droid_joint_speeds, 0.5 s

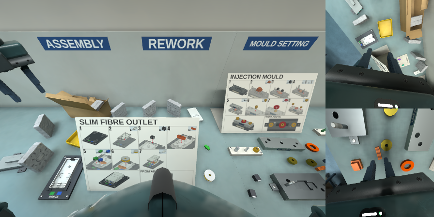R joints 109 93 -131 69 -82 69 -125, 305 -672 42, 0 1 -100, 98 18 1, 24. L joints 117 73 -91 103 -76 112 83, 392 382 326, 1 -1 -100, 77 -64 1, 45. Torso joints 441. Base. Head 0 43. Camera 112 0 524, 73 0 -68, 0 -100 0

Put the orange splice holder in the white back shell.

[-0.02, -0.01, -0.01, 0.02, 0.01, -0.04, 0.01, 0.78, 0.00, 0.00, 0.00, 0.00, 0.00, 0.00, 0.00, 0.59, 0.000, 0.000, 0.000, 0.000, 0.00, 0.00]
